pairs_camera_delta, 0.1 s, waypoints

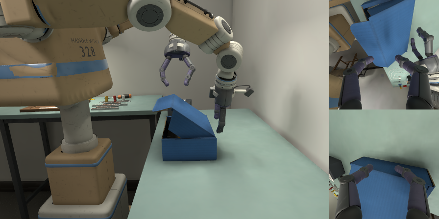R 177 43 762, 0 79 62, -7 62 -78, 51, tips 0 -34 146, 0 34 147. L 41 -96 795, -4 98 -18, 97 -1 -25, 51, tips 0 35 146, 0 -33 147. Base. Camera 320, -5 -97 -24

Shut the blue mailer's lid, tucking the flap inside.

R: position x=+0 y=+1 z=+1 rotation rx=+0.1 ry=+0.7 rz=-0.1 grip=+1 thumb thumb_x=+0 thumb_y=+0 thumb_z=+0 index index_x=+0 index_y=+0 index_z=+0 | L: position x=-12 y=+14 z=-23 rotation rx=+0.3 ry=-10.3 rz=+3.2 grip=+1 thumb thumb_x=+0 thumb_y=+0 thumb_z=+0 index index_x=+0 index_y=+0 index_z=+0 | base forward=-1 left=+1 turn_left=+0.0
